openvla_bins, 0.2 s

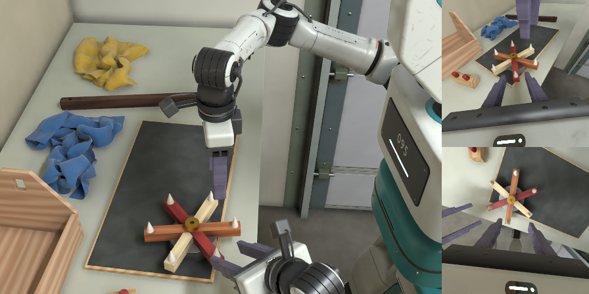R -7 62 1073, 1 74 67, -11 -66 74, 70. L 18 201 1015, -47 -2 88, 82 -39 43, 50. Base. Camera 940, 0 -74 -67

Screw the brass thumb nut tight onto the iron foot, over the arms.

done
